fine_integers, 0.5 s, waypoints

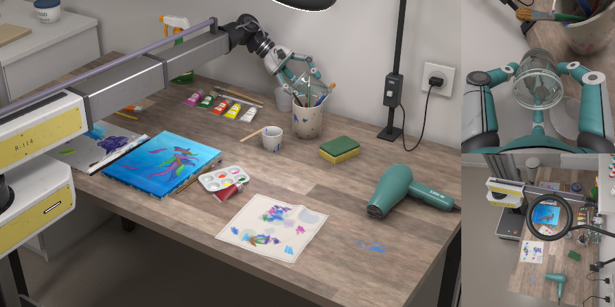R 336 938 91, 79 14 -60, -53 -33 -78, 68, tips 0 -43 146, 37 21 146, -35 21 146. Camera 1218 -640 982, -51 68 -53, 81 58 -3
33609,93838,9136,-19748,12922,-8635,6817,0,-4282,14615,3670,2136,14638,-3526,2089,14637

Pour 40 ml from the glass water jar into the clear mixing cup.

32879,93753,14006,-17887,11626,-10171,5326,0,-2088,14056,849,358,13539,-695,428,13536
